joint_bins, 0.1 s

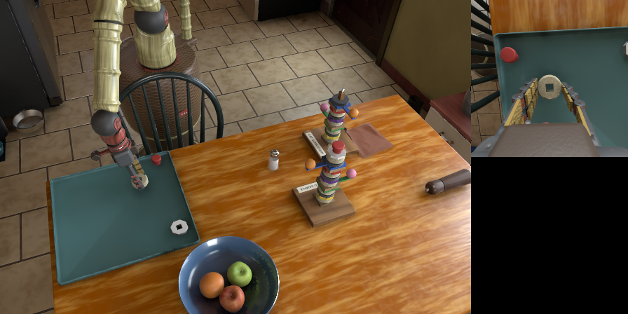R joints 44 22 38 81 14 44 -125, 474 -364 50, 5 17 -98, 95 -32 0, 53. Torso joints 162. Base. Camera 1381 -679 1130, -53 43 -73, 63 78 1

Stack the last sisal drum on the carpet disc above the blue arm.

126 122 126 131 127 133 131 85 128 128 128 128
